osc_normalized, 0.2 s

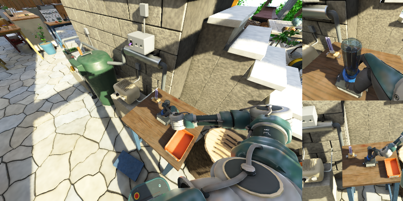R 484 -260 84, 47 31 -82, 54 -84 -2, 49, tips 15 14 124, 24 77 125, 7 78 125, -10 40 58, -21 40 53. Base. Camera 126 -30 688, 63 -21 -75, -32 -95 0

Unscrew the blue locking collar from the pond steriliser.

[0.004, 0.002, 0.003, 0.011, -0.005, 0.474, 0.29, 0.000, 0.000, 0.000, 0.000, 0.000, 0.000, 0.000, 0.000, 0.000, 0.000, 0.005, -0.007, -0.002, 0.006, -0.006, 0.000, 0.000, 0.000]
